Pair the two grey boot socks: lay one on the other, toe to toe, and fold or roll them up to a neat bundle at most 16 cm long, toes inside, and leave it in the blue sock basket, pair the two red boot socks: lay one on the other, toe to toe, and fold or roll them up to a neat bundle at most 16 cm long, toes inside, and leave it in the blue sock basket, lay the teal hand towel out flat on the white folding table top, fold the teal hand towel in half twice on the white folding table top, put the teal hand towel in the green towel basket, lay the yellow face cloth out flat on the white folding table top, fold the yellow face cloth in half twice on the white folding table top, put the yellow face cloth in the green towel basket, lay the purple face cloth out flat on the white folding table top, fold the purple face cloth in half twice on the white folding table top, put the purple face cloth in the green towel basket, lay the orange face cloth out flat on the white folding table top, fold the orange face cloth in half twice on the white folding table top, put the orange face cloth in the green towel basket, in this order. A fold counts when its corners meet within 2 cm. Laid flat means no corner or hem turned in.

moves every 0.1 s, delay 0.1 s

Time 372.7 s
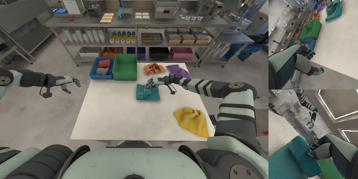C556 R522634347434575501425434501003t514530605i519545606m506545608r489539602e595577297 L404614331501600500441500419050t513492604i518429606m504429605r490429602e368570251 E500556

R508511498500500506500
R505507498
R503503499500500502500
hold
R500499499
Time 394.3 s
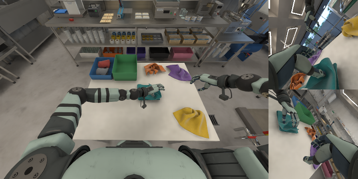C556 R587611332490598515445482581045t512511604i518568605m504568605r489568602e598522254 L538638340558578524428563471070t513502605i518420606m504420605r490420603e425598309 E500556

L505498503499503503500
L504498502500502502500
L502499501500501501500
hold
hold
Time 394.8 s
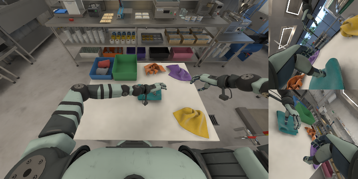C556 R587612332490598515445482582045t512511604i518568605m504568605r489568602e598522254 L541638341556581520424559473070t513502605i518420606m504420605r490420603e429594311 E500556

hold
L497496499500501501500t500497500i500502500m500503500r500502500
L495493499499502503500t500495500i500504500m500504500r500504500
L492487501498503506500
L488483502498505508500i500501500m500501500
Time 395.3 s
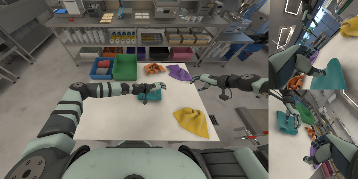C556 R587611332490598515445482581045t512511604i518568605m504568605r489568602e598522254 L540636341553583517421556474063t513499605i518423606m504423605r490422603e429592311 E500556

L483484503498507509500t500493500i500503500m500502500
L479488504497508510500t500501500i500499500m499500500e494477502
L475492505498508511500t500495500i500502500m500502500
L473495505499507510500t500503500i499500500m500500499
L470497505499508510500m500500499
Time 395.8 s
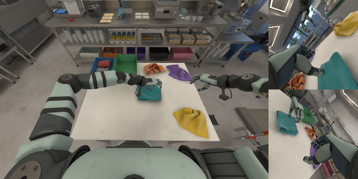C556 R587612332490598515445482581045t512511604i518568605m504568605r489568602e598522254 L530630344540591509410541483057t513494605i518424606m503425605r490423603e425579313 E500556

L468497506498508510500m500499500
L465498507498508510500
L464498507499508509500i501500500
L464498507499507509500
L467499506499506508500
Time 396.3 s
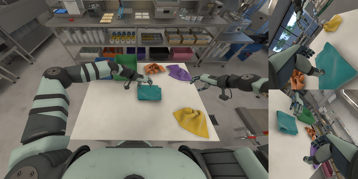C556 R587612332490598515445482581045t512511604i518568605m504568605r489568602e598522254 L512629347524597502403524496060t513497605i518425606m503424605r490423603e420569312 E500556

L476499505500505505500e496493498
L485499503500503503500e498498499
L492499500e501500500
hold
hold
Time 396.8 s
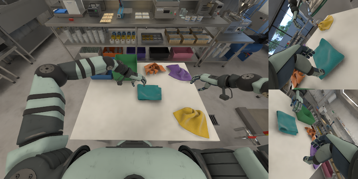C556 R588611332490598515445482582045t512511604i518568605m504568605r489568602e598522254 L503629349517598500402517501060t513497605i518425606m503424605r490423603e418565310 E500556

hold
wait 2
R498500500500498500500t500497500i500503500m500503500r500503500 L495498498500499500500
R496500501501496501500e499502509 L489495497500497501500
R493502503502493502500e499504515 L478491495500494502500
R491504504502490502500e500507520 L469488493500492502500
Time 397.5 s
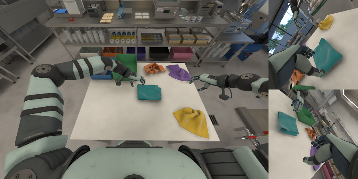C556 R587612333488598515442481579049t512509604i518570605m504570605r489571602e598522255 L500628349516599500401516498060t513497605i518425606m503424605r490423603e416564310 E500556

R488507505503487503500e503513523 L461486492500489502500
R486508507504485504500e507518521 L456485491499488503500
R485510507504484505500e511523519 L453485490499487503500
R485510506504484505500 L453486490499487503500
R484511506504484505500 L453488491499487503500
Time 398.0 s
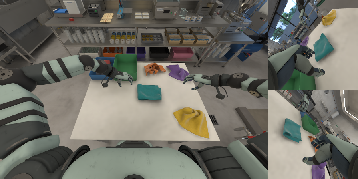C556 R580616337477596517426472561050t512508604i518570605m504571605r489571602e601529265 L478620345512599502403512477060t513497605i518425606m503424605r490423603e398559299 E500556

R483512506504484505500 L453489491499487503500
R482513506504485505500 L452492491499487503500
R482514505503485506500e508531517 L452494491499487503500e475504469
R481515505503486507500 L451495491499487503500e476508469
R480516504502487508500 L450495492499487502500
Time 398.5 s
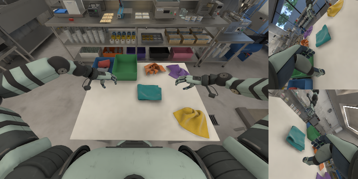C556 R571623340463592515415461536050t512508604i518570605m504571605r489571602e605543274 L453616340506600503411507455060t513497605i518425606m503424605r490423603e383558283 E500556

R479517504502487509500 L450495492499487502500
R478519503502486509500 L449496492498487502500
R477520503502487508500 L451496492498487502500
R476521503502487508500 L451497492499487502500
R477521502502488508500 L454498493499488502500
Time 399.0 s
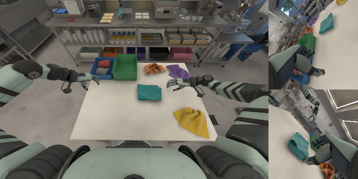C556 R559633343447585507416447514050t512508604i518570605m504571605r489571602e606562285 L427614336503600501424503435060t513497605i518425606m503424605r490423603e372562265 E500556

R480519501501490507500 L460499494499490502500
R485513500501493505500 L472499495499493502500
R491508500501496503500 L483499497499495501500
R496503499 L492498498
R499501498
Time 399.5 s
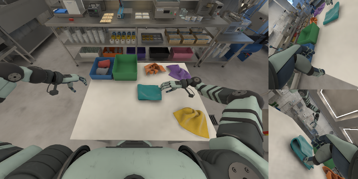C556 R552640344439579501421439501050t512508604i518570605m504571605r489571602e601580291 L411614334501600500435500424060t513497605i518425606m503424605r490423603e370566256 E500556

hold
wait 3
R500499499 L501500499
L502500499
hold
hold
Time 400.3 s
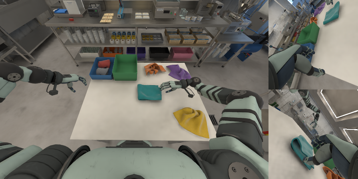C556 R552640344439579501421439501050t512508604i518570605m504571605r489571602e601581291 L411614334500600500435500424060t513497605i518425606m503424605r490423603e369566256 E500556

hold
R499499498500500501500
R498499496
R497499493500499502500 L500499499
R496499490500499502500
R495500488500500503500
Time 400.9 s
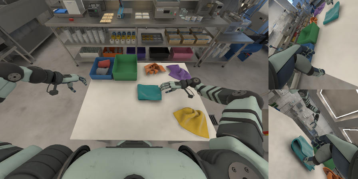C556 R551640343438578501422438501050t512508604i518570605m504571605r489571602e601581290 L411614334500600500435500424060t513497605i518425606m503424605r490423603e369566256 E500556

R494500488500500503500
R493501488500500503500
R492500489500500504500
R491501489500500504500
R491502490500500504500
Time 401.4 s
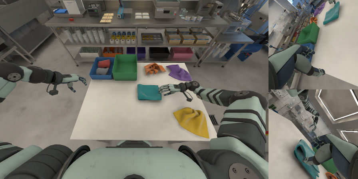C556 R547640337433575501425433501050t512508604i518570605m504571605r489571602e603580289 L411614334500600500435500424060t513497605i518425606m503424605r490423603e369566256 E500556

R490502490500500505500
R489502491500500505500
R488502493
R488502495
R489501497500500501500
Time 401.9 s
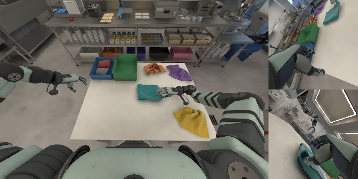C556 R541641333428570501430428501050t512508604i518570605m504571605r489571602e602582289 L411614334500600500435500424060t513497605i518425606m503424605r490423603e369566256 E500556

R490500499
R492499500
R495499500
R498499500
hold
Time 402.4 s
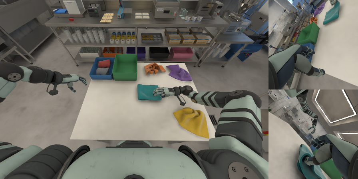C556 R537642333428569501431428501050t512508604i518570605m504571605r489571602e601581291 L411614334500600500435500424060t513497605i518425606m503424605r490423603e369566256 E500556

hold
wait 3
R501500499
hold
R501499498
hold
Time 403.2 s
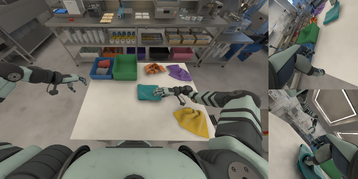C556 R537642333428569501431428501050t512508604i518570605m504571605r489571602e601581291 L411614334500600500435500424060t513497605i518425606m503424605r490423603e369566256 E500556

hold
R501500499t500502500i500498500m500498500r500498500
R501501499t500505500i500494500m500495500r500495500
R501501499
R501501499t500505500i500495500m500495500r500495500
R501501499t500504500i500495500m500495500r500495500
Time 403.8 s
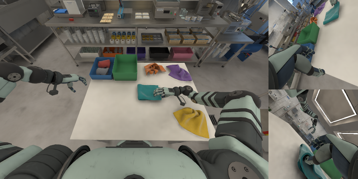C556 R537642333428569501431428501042t512511604i518566605m504567605r489567602e601582291 L411614334500600500435500424060t513497605i518425606m503424605r490423603e369566256 E500556

R501501499t500504500m500495500r500495500
Rt500504500i500496500m500495500r500495500
R501501499t500504500i500496500m500495500r500495500
R502501499t500504500i500496500m500495500r500495500
Rt500504500i500496500m500495500r500495500
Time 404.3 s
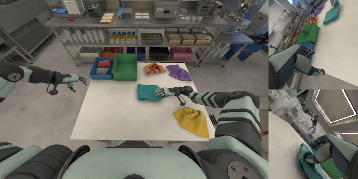C556 R538643333428569501431428501030t513517605i518560605m504560605r489560602e601583291 L411614334500600500435500424060t513497605i518425606m503424605r490423603e369566256 E500556

R501500499t500505500i500496500m500495500r500495500
R501501499t500505500i500496500m500495500r500495500
R501501499t500505500i500496501m500495500r500495500
R501501499t500505500i500496501m500495500r500495500
R501501499t500505500i500495500m500495500r500495500
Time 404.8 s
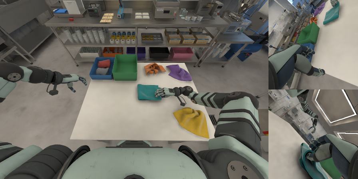C556 R538644333428569501431428501017t513523605i518554605m504552606r489553602e601583291 L411614334500600500435500424060t513497605i518425606m503424605r490423603e369566256 E500556

Rt500505500i500493500m500494500r500495500
R501500499t500505500i500493500m500494500r500495500
R501501499t500505500i500494500m500494500r500495500
R502501499500500499500t500505500i500493499m500494500r500495500
Rt500505500i500493498m500494499r500494500
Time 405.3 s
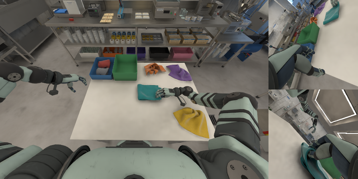C556 R539645333428569501431428501002t513530605i518546606m504544606r489545602e601584291 L411614334500600500435500424060t513497605i518425606m503424605r490423603e369566256 E500556

R501500498t500507500r500494500
Rt500506499i500497499m500497498
Rt501513496i499494498m500495498
R500499499t502519493i498489496m500492496
Rt502523491i498487495m501491496
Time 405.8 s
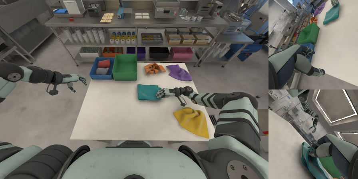C556 R539645333428570501430428501000t512531606i518543606m503542607r489538602e601584291 L411614334500600500435500424060t513497605i518425606m503424605r490423603e369566256 E500556

hold
R500496499
R499491500500500498500m500492496
R498483500501500496500
R495476500501500494500
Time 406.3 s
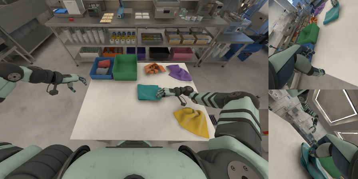C556 R539643333429570501430429501000t512531606i515541605m504541607r489538602e601582291 L411614334500600500435500424060t513497605i518425606m503424605r490423603e369566256 E500556

R492471500500500493500m501492496
R489469500500500491500i501488495
R484470500500500490500
R479471501500500489500
R475474501500500488500
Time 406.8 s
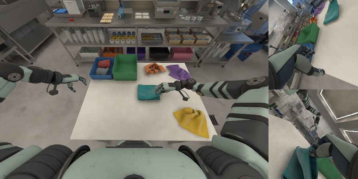C556 R534630334440580501420439501000t513531606i518541605m502540606r489538602e598560292 L411614334500600500435500424060t513497605i518425606m503424605r490423603e369566256 E500556

R472476501500500488500t501524491e479462501
R471481500500500488500
R470485501500500488500
R468488501500500487500
R466489501500500487500
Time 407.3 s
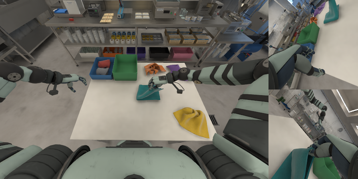C556 R520619335458591500409458501000t513531606i519540605m502539606r489538602e587540293 L411614334500600500435500424060t513497605i518425606m503424605r490423603e370566256 E500556

R465491501500500487500
R465494500500500488500
R466498500501500489500
R466501501501500489500
R466505501500500489500
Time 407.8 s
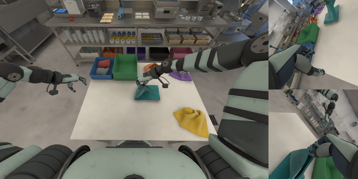C556 R502616336480598500402480501000t513531606i519540605m502539606r489538602e567529295 L411614334500600500435500424060t513497605i518425606m503424605r490423603e370566256 E500556

R467509501500500490500
R468512500500500490500
R469513500501500490500
R470514500501500490500
R472515501501500490500
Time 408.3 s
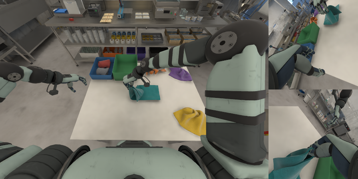C556 R485621337500600500400500500000t513531606i519540605m502539606r489538602e546529298 L411614334500600500435500424060t513497605i518425606m503424605r490423603e370566256 E500556

R473517501500500491500
R474519500500500492500
R475521500501500493500
R477523500501500493500e476525507
R480523500501500493500e481527508
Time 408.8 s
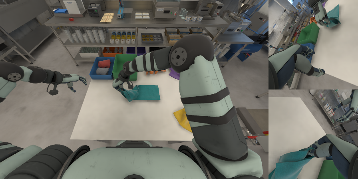C556 R471631338516599500401516500000t513531606i519540605m502539606r489538602e528536300 L411614334500600500435500424060t513497605i518425606m503424605r490423603e370566256 E500556

R484520500500500494500e483525506
R488514500500500496500e486520503
R493509499501500498500e491513502
R498504499501500499500e496507501
hold
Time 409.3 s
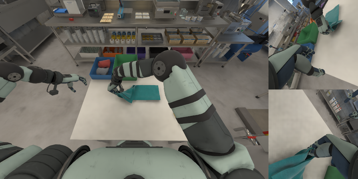C556 R463640339525597500403525500000t513531606i519540605m502539606r489538602e520547302 L412614334500600500435500424060t513497605i518425606m503424605r490423603e370566256 E500556

hold
hold
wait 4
Rt501520493i498492497m502497498r500503500
Rt500505497i499506501m501508500r499513502
R500499499t499487499i500522502m501523500r499526501e503505503
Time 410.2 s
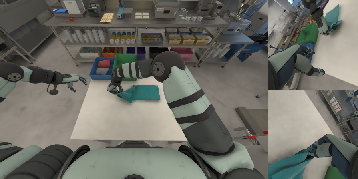C556 R463641339526597500403526500000t514531606i519541605m503540606r489539602e520547302 L412614334500600500435500424060t513497605i518425606m503424605r490423603e370566256 E500556

R499499499500500501500t499480499i499525501m500525501r499524501
R499499499t500478499i499523498m501518499r501515499
R499499499500501501500t500488499i499512498m500511499r502508498
R498499499500501501500m500505499r501505499
R498499499500500502500
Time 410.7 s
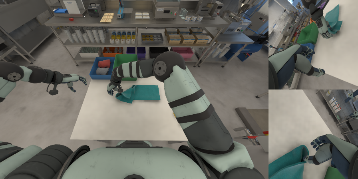C556 R462641339524597500403524501043t513511604i518567605m503566605r489565603e521548303 L412614334500600500435500424060t513497605i518425606m503424605r490423603e370566256 E500556

R498499499r500502500
R499499499500500501500
R499499499500500501500
R499498499
R499498499500500501500
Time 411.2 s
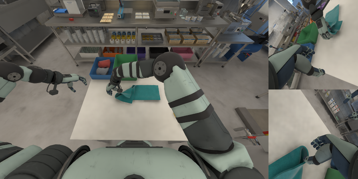C556 R461641339522597499403522501044t513511604i518568605m503568605r489568602e521549304 L412614334500600500435500424060t513497605i518425606m503424605r490423603e370566256 E500556

R499499499
R499500499500501501500
hold
hold
hold
R500494498501499502500t500497500i500503500m500503500r500503500
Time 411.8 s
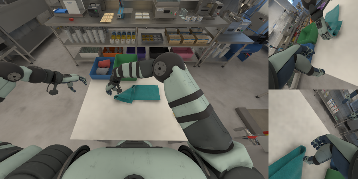C556 R460641339521598499402521502044t513511604i518568605m503568605r489568602e521549304 L412614334500600500435500424060t513497605i518425606m503424605r490423603e370566256 E500556

R499487497501499504500
R499479497500500506500
R500475496500500509500
R506479495501501512500
R514488494501503514500
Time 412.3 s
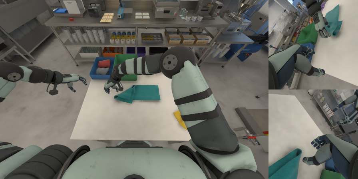C556 R459632338510599501401510501050t513508604i518570605m503570605r489571602e526544304 L412614334500600500435500424060t513497605i518425606m503424605r490423603e370566256 E500556

R524493492500504515500
R532495490500504515500
R537497488501504515500e554502505
R537498487501504515500
R534499488501504516500
